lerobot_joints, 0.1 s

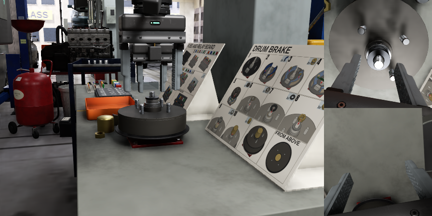R joints 119 41 -126 127 -64 8 82, 430 -289 197, 0 0 -100, -100 1 0, 80. L joints 104 -3 -115 89 -64 14 92, 501 -2 147, 0 0 -100, 100 -1 0, 51. Torso joints 781. Camera 290 -846 274, 27 94 -21, 96 -27 0
{"right_j1.pos": 119.1, "right_j2.pos": 40.6, "right_j3.pos": -126.1, "right_j4.pos": 127.2, "right_j5.pos": -64.1, "right_j6.pos": 8.1, "right_j7.pos": 82.1, "right_grip.pos": 73, "left_j1.pos": 103.6, "left_j2.pos": -3.2, "left_j3.pos": -115.2, "left_j4.pos": 89.5, "left_j5.pos": -64.1, "left_j6.pos": 14.0, "left_j7.pos": 92.1, "left_grip.pos": 46, "t1.pos": 781.0}

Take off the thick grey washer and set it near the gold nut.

{"right_j1.pos": 119.2, "right_j2.pos": 40.6, "right_j3.pos": -126.1, "right_j4.pos": 127.2, "right_j5.pos": -64.1, "right_j6.pos": 8.1, "right_j7.pos": 82.0, "right_grip.pos": 73, "left_j1.pos": 101.8, "left_j2.pos": -3.7, "left_j3.pos": -116.1, "left_j4.pos": 88.5, "left_j5.pos": -63.4, "left_j6.pos": 12.2, "left_j7.pos": 91.7, "left_grip.pos": 46, "t1.pos": 781.0}
